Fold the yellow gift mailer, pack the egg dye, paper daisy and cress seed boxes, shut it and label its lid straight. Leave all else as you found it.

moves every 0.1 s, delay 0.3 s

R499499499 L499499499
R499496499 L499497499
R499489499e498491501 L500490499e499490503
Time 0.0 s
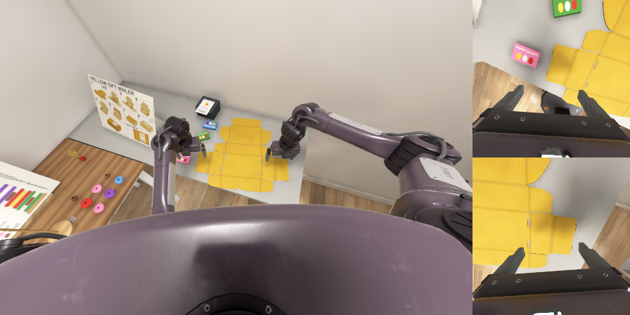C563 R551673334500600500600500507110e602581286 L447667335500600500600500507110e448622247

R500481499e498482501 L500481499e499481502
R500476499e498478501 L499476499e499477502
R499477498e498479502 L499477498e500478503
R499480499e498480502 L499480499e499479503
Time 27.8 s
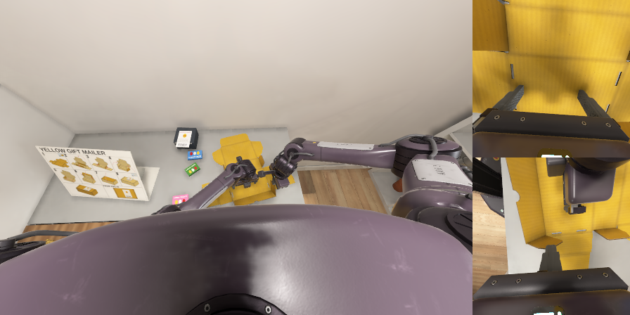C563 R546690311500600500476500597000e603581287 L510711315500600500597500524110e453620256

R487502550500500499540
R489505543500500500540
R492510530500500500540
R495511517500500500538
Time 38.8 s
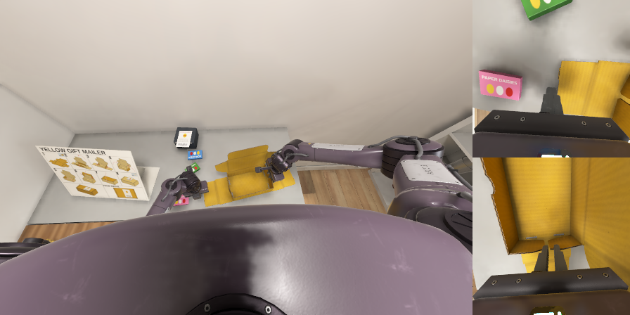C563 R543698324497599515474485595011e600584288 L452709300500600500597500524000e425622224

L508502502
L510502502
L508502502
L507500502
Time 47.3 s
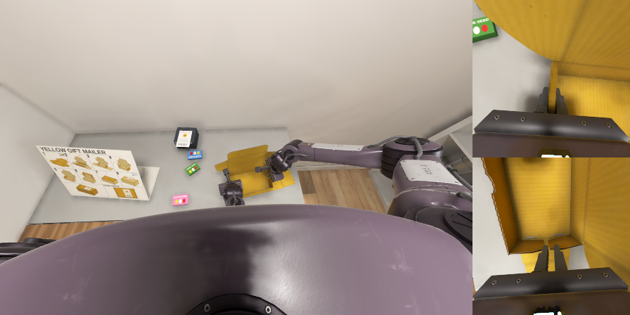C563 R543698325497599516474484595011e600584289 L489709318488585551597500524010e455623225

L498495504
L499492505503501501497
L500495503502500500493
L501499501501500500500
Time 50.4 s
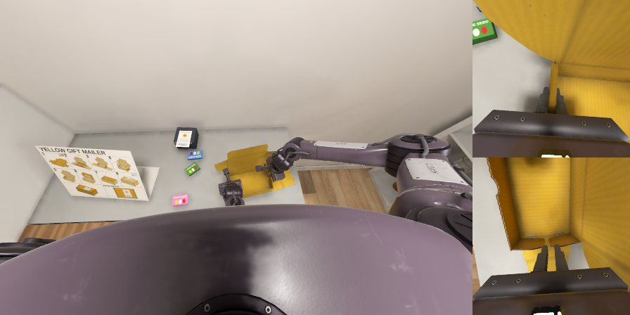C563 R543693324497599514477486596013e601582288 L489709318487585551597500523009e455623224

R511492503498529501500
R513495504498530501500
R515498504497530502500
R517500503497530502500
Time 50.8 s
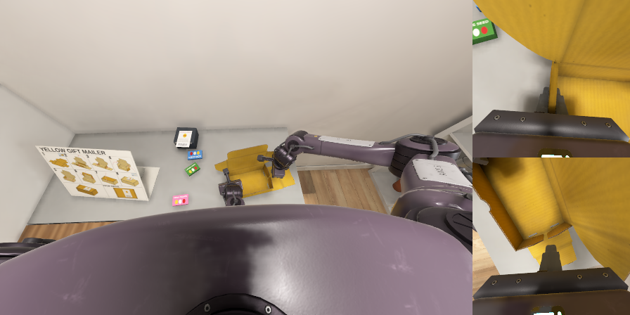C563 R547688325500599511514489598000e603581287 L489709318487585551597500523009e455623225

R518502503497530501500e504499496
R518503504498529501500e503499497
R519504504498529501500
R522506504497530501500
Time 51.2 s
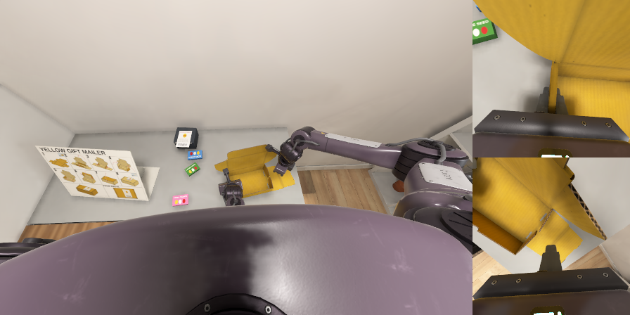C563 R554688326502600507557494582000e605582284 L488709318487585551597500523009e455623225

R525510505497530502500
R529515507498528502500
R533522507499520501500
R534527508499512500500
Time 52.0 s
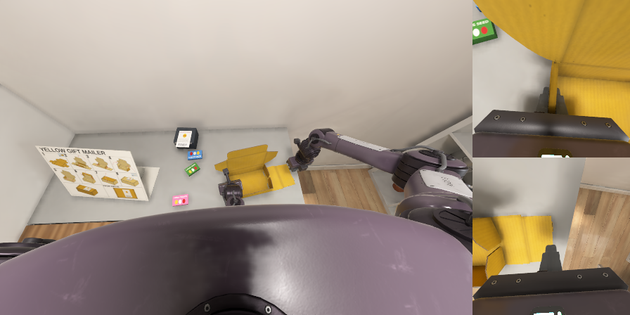C563 R577700331500600499597500524000e606585280 L488709318487585551597500523009e455623225

R499500500
hold
hold
hold
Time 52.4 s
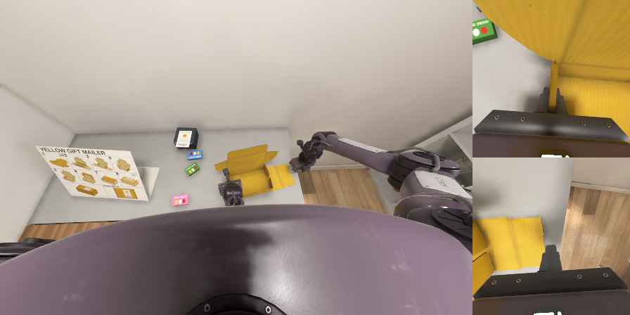C563 R581704332500600500597500523000e605587280 L488709318487585551597500523009e455623225

R499500501
hold
R499499501
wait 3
R499510499
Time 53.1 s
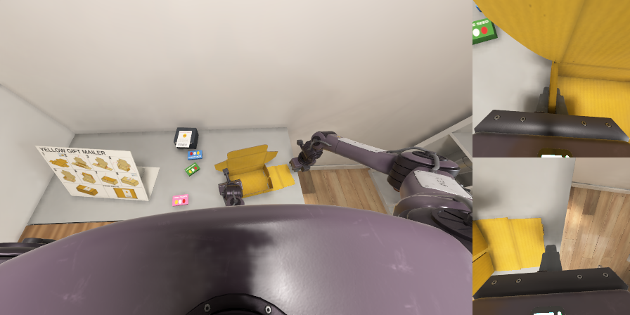C563 R581703332500600500597500523000e605587280 L488709318487585551597500523009e455623225

R499520498
R498521497
R498515499
R498510500
R497505499
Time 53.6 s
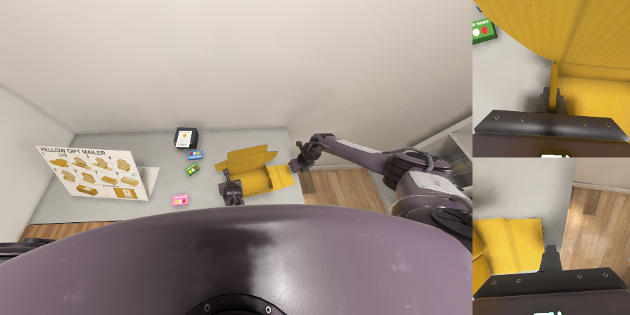C563 R581708332500600500597500523000e602589281 L488709318487585551597500523009e455623225

R496503499
R494503498
R491503498
R489503497e497501504
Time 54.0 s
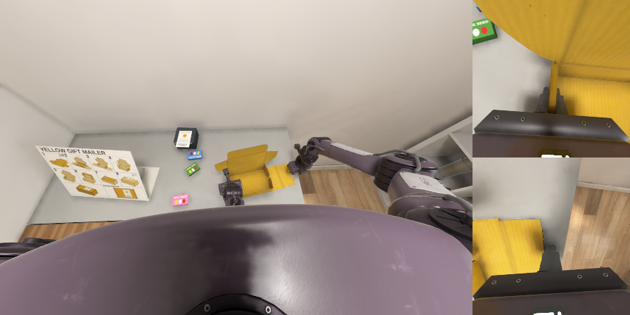C563 R580712332500600500597500523000e600592282 L488710318487585551597500523009e455623225

R488503497
R490502497
R493499498
R493495498
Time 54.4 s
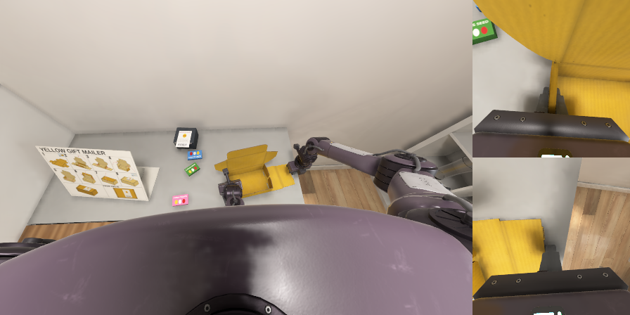C563 R579712332502600500597498523000e600591282 L488709318487585551597500523009e454623225

R493488498
R493482498
R491480498
R490479497
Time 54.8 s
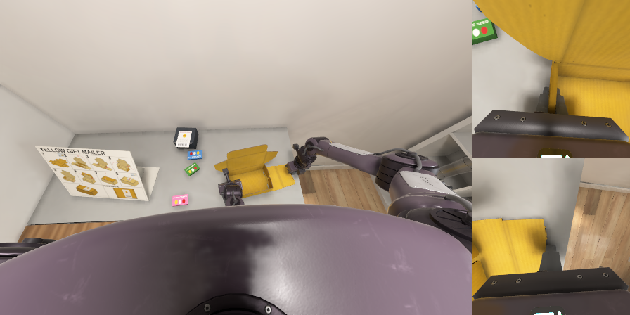C563 R578711331502600500597498523000e600590282 L488709318487585551597500523009e454623224

R487480497
R485482496
R483485496
R483488496
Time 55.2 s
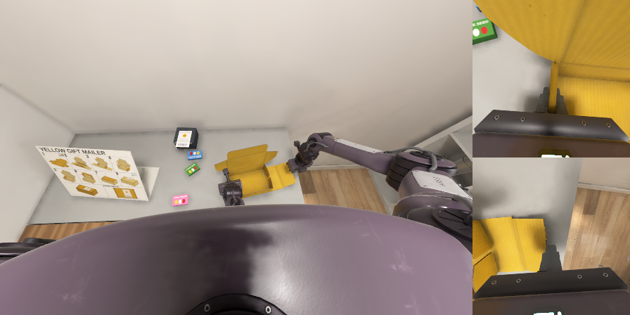C563 R577703331501600500597499523000e604587280 L488709318487585551597500523009e454623225

R486491496
R491495498499500502500
R506501501498500505500
R520508505497500510500
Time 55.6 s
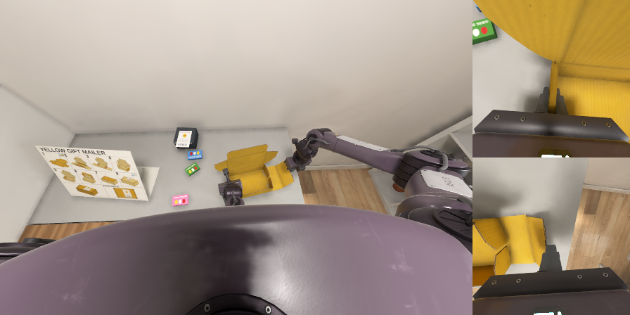C563 R572696330501600500597499523000e606585280 L488709318487585551597500523009e455623225

R525516506497500513500
R522522505497500515500
R511527503496500517500
R501527500496500516500e471517517
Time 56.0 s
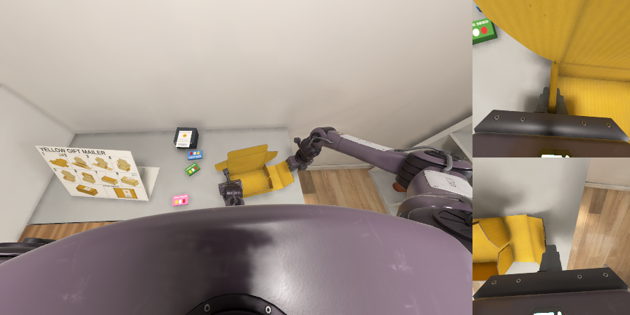C563 R574697330493600498597507523000e608584279 L489709318488585551597500523009e455623225

R498516499498500510500e479510513
R500504501e493502505
hold
hold
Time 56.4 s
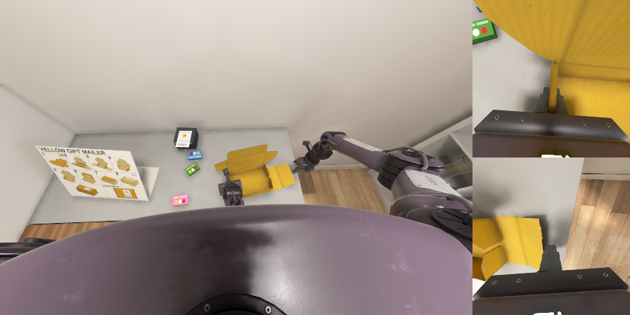C563 R579708331469595492592532522000e599590283 L488709318487585551597500523009e454623224

hold
hold
R493503499500500501500
R488504498499501504500
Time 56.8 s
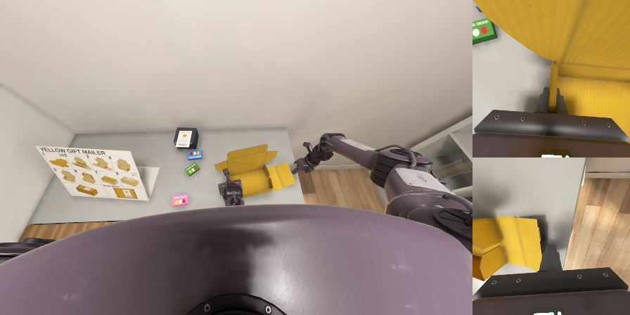C563 R580709331467594492591534522000e598591284 L488709318487585551597500523009e455623225

R487494498498501506500
R487481498499500508500
R483474496502502510500
R480472495506504511522
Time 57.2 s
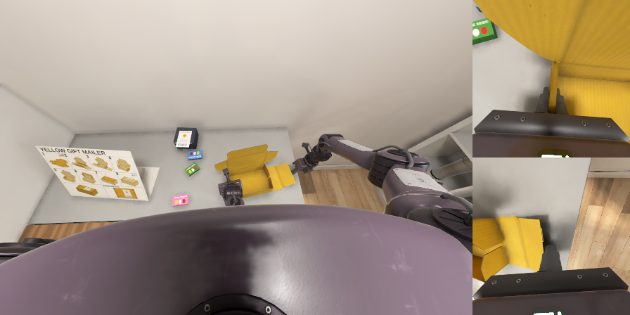C563 R577710331464593492591537521000e596592285 L488709318487585551597500523009e455623225

R482475495508505508500
R485479496509506504540
R487483498509506503540
R485486498510505503540
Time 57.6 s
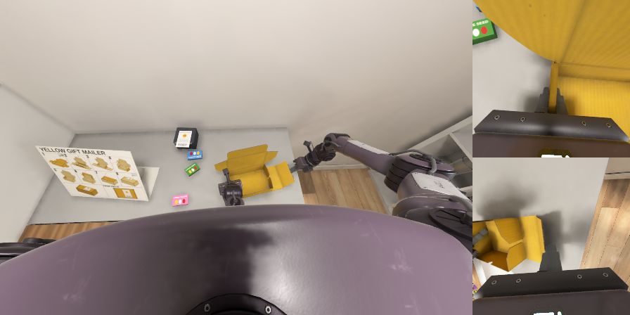C563 R571700330452587496585548520000e606588277 L488709318487585551597500523009e455623225

R473487496510505503540
R460488493509506503530
R455494493509505502500
R457501494508505502500
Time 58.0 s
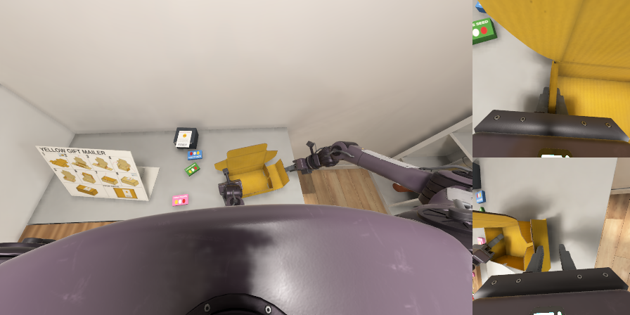C563 R565692328448584513585549520038e615583266 L488709318488585551597500523009e455623225

R462508497507505502500e493515497
R467513500508504501490e490518500
R475516502508503496500
R485517503507502489483
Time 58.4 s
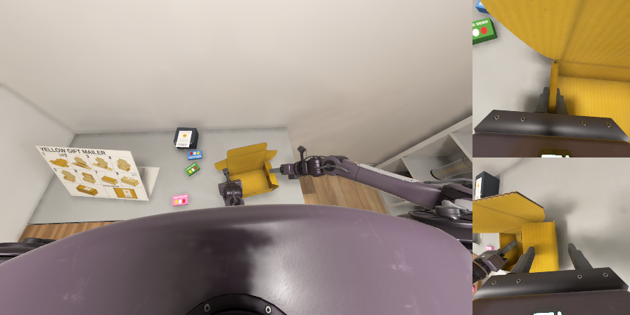C563 R548690325446580528584550519068e617585259 L488709318488585551597500523009e455623225

R492515504507502485500
R497514505507502483500
R499514506506501483500
R499514506505500485497
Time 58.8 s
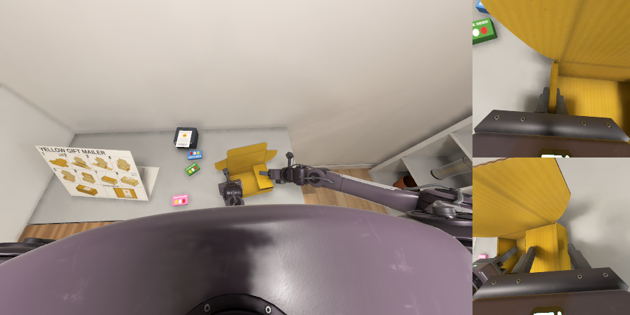C563 R537695326453579539588542521058e612592260 L488709318488585551597500523009e455623225

R499515505505500487500
R500514504505501488486
R504513504503501491500
R502510502502500495500
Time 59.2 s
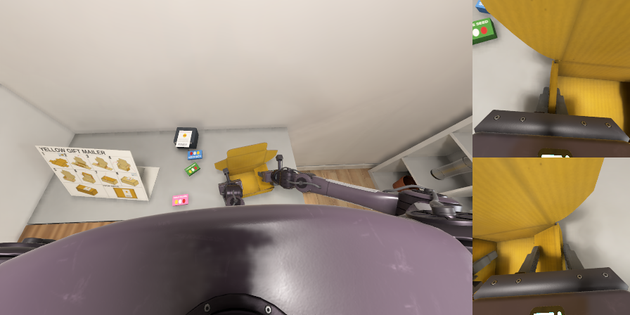C563 R536701328473584548596518522048e607598261 L489709318488585551597500523009e455623225

R503507502
R502503501500500499500
hold
hold
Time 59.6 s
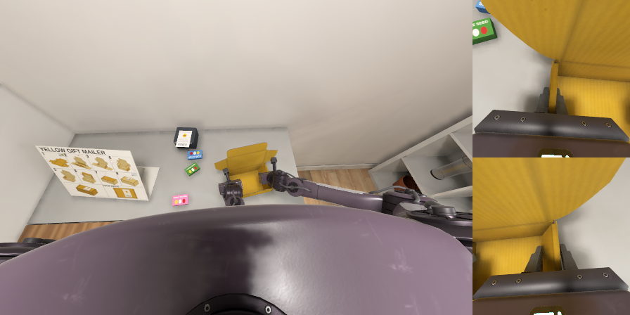C563 R537706330485584552597504522034e603602262 L489709318488585551597500523009e455623225

R502500501500500498474
R504501501501500497466
R503501501501500497500
hold
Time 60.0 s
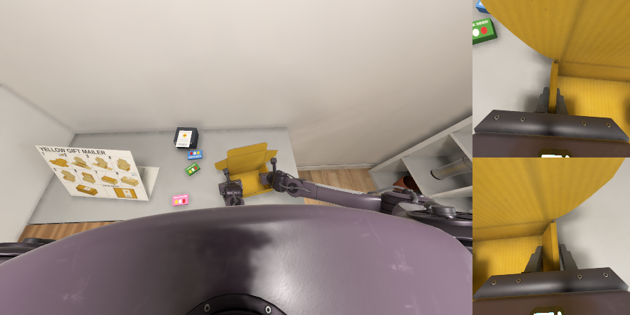C563 R538707330485584552597503522034e602602262 L489709318488585551597500523009e455623225

hold
hold
hold
hold
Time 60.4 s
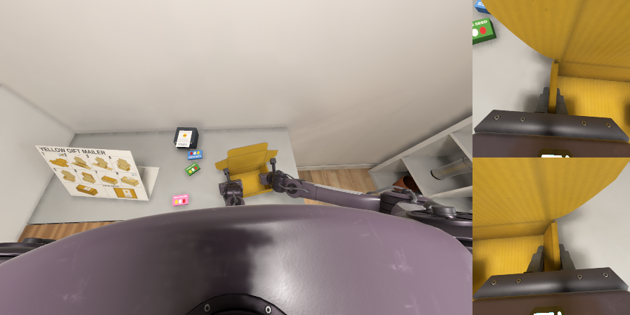C563 R538707330487584553597501523026e602603262 L489709318488585551597500523009e455623225

R497504499
R498506500
R498509500499500500510
R498512500
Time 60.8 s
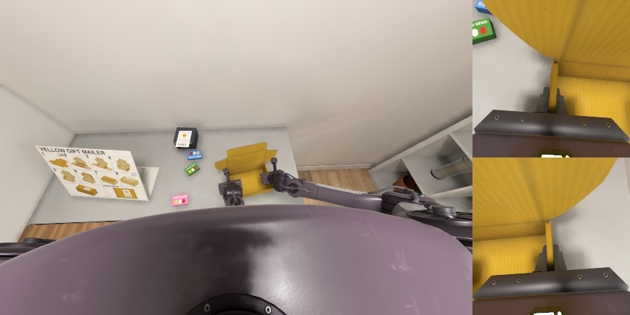C563 R540706330488584553598500522009e602602262 L488709318488585551597500523009e455623225

R498515500
R498517500
R497510503501500501491
R498510503501500500489
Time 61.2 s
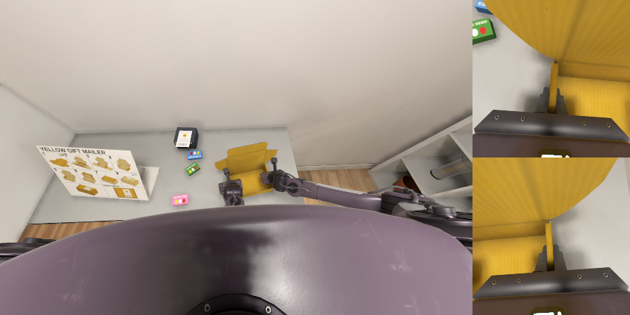C563 R540707331488584553598500522009e602602263 L489709319488585551597500523009e455623226

hold
hold
R497509504503500501500
hold
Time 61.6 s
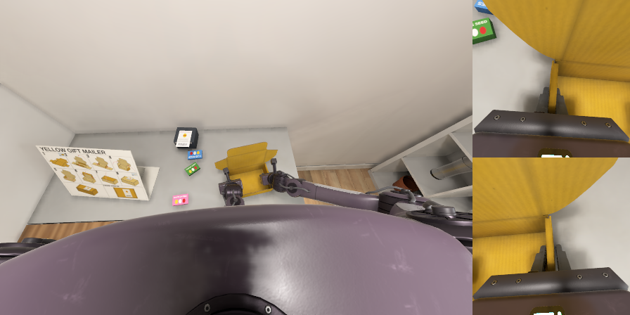C563 R540709330488585551597500523019e601603263 L489709319488585551597500523009e455623226

R497509504503500501497
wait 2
R498503504503499501506
R500497504e502497502
R500494504503500500500
R499491504503500500497
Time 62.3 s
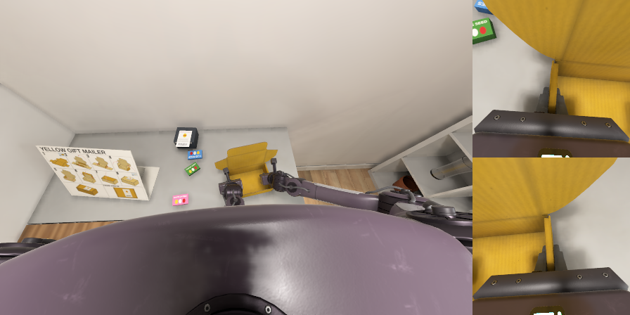C563 R540709330489585551598500522010e601603263 L489709319488585551597500523009e455623226

R498496501502499501492
R497499500
R497500500
hold
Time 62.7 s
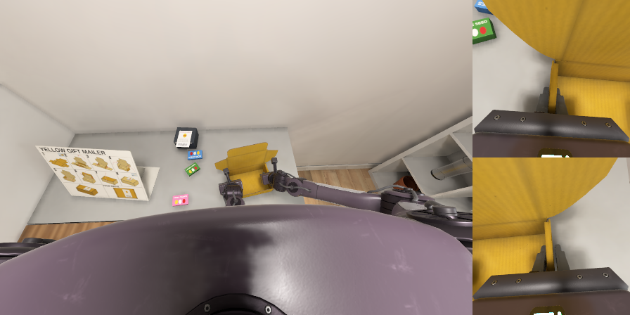C563 R540707330489585552598499522016e603602262 L489709318488585551597500523009e455623225

hold
R498500500500500500495
R498500500500500500495
R498500500500500500495
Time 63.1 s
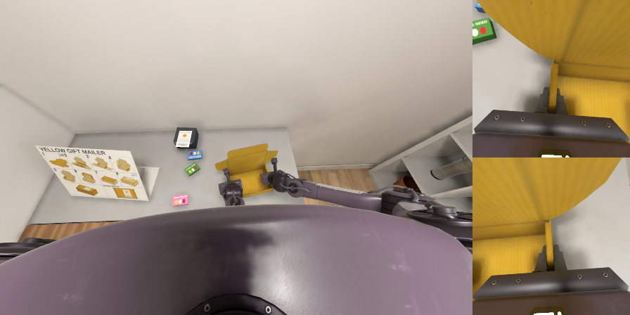C563 R540707330488584553597500522009e602602262 L489709318488585551597500523009e455623225

hold
R498500500500500500510
R499502500
R500504500
R501506501
R501507501
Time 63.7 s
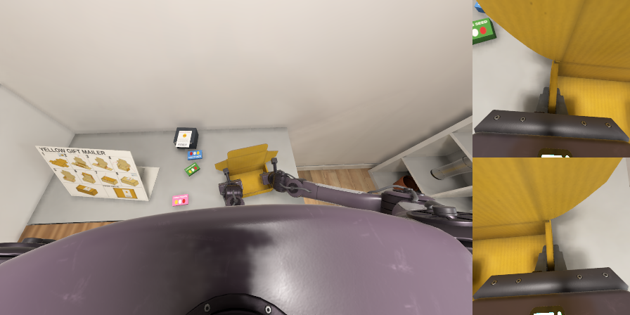C563 R540707330488584553597500522009e602602262 L489709318488585551597500523009e455623225

R500508500500500500491
R500510500
R501510501
R502511501
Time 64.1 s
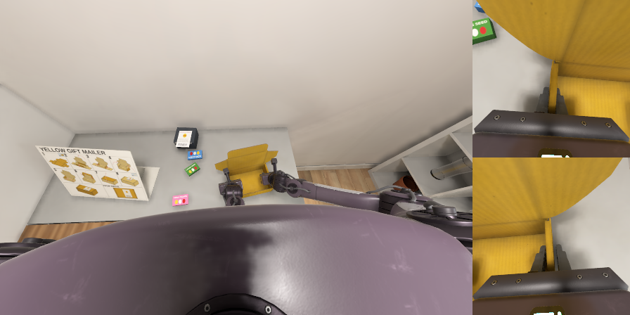C563 R540709330488584553597500522019e602603262 L489709318488585551597500523009e455623225

hold
R501510502502500500497
hold
R500510502502500500497
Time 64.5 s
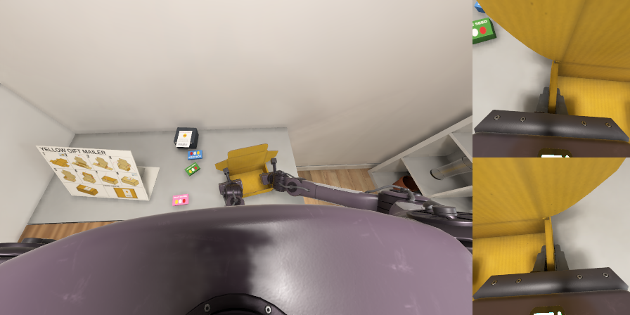C563 R540709330488585551597500522011e601603263 L489709319488585551597500523009e455623226

hold
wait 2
R500501502500500500500 L500501502500500500500
hold
R499501502 L499501502
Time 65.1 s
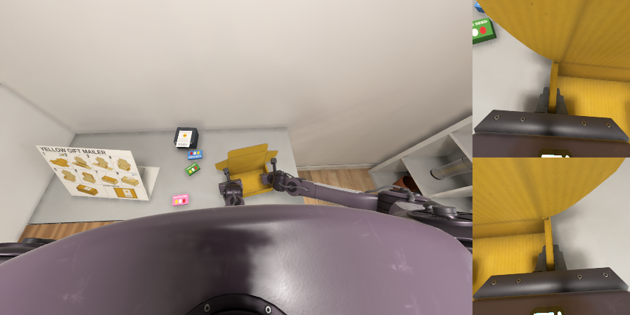C563 R540709330489585551597500522009e601603263 L489709319488585551597500523009e455623226

hold
hold
R499499499500500500500 L499499499500500500500
hold
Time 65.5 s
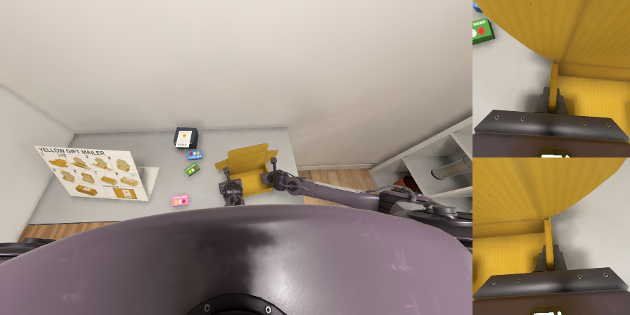C563 R540709329489586550597500522009e601603261 L489709318488586550597500523009e455623224

hold
hold
hold
R499499498500500500515 L500500499500500500515
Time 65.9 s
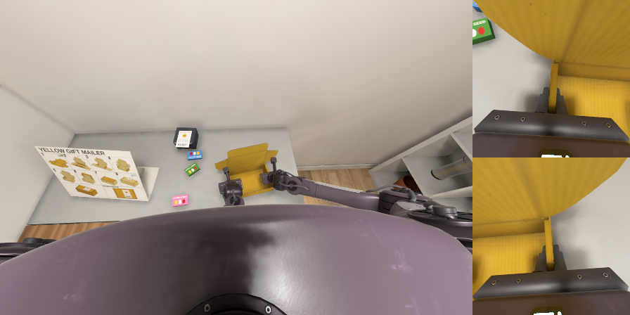C563 R540709329489586550597500522009e601603262 L489709318488586550597500523009e455623224

L499500499
hold
R499500499
hold
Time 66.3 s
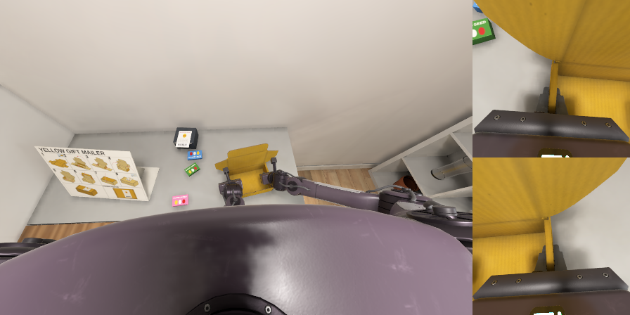C563 R540709329489586550597500522009e602603262 L489709318488586550597500523009e455623224

R500500500
R500499500501500500500 L499498499501500500500
R500498499 L499493497
R500495496500498499500 L500486494498500499500
R500488495498496499500 L502476492495501499500
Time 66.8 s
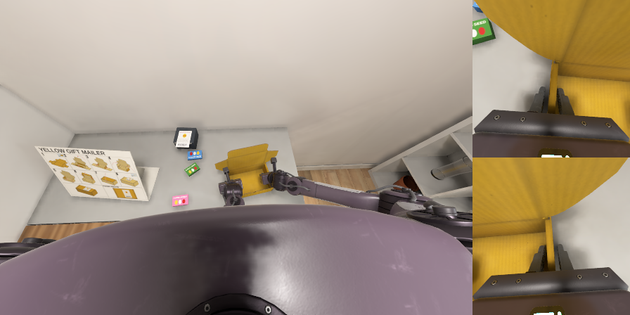C563 R540709329488586550597500522024e602603262 L489709318488586550597500523024e455623224

R500481495496493498500 L500467489495502499540
R500477494496488497500 L495459485495502499540
R499474492496483497500 L484461482494502499540
R500472489497479496500 L466474483494501499540
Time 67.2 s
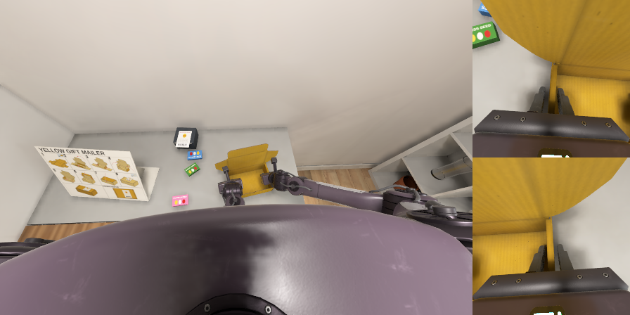C563 R540706328488586549597500525024e604601261 L489703316489588547598500522024e454623221

R503472491497476495516 L452487487495501499540
R506476494496475496500 L446493495495502499540
R512480499496475496500 L448496506495502500540
R519484504497475496500 L454499521495502500540
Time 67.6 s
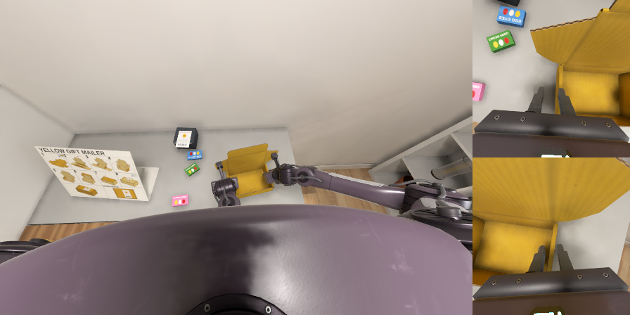C563 R540695325481590540588497548024e610593262 L482688309492591540598500519036e446622214

R523487508497475496500 L462501534495502499540
R524488510496475496500 L469503542495502499539
R521489511496475496500 L474504546495502499500
R517490513497476495500 L477503547496501499500
